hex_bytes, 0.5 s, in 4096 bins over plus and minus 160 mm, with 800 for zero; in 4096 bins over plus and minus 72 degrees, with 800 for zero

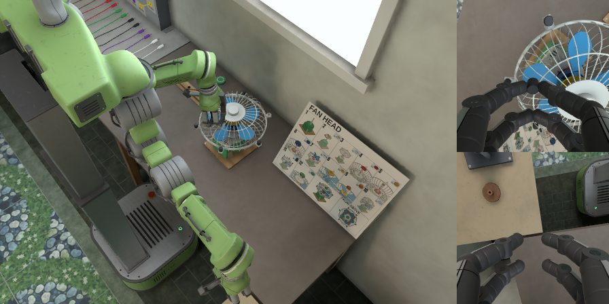R 10 1081 263, 0 100 0, -55 1 84, 20, tips 19 -18 146, 18 18 147, -18 19 147, -18 -18 147. L -38 1084 817, 15 99 -5, 27 1 96, 9, tips 19 12 146, 18 -13 146, -18 -5 143, -18 6 143. Base. Camera 1350, 0 84 54, 100 0 0

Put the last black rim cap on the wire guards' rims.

7F47FF801800800800D668008008008008008008008008008008008002F6C4881A79F7EE612FFF800800800800800800800800800800800800800800800
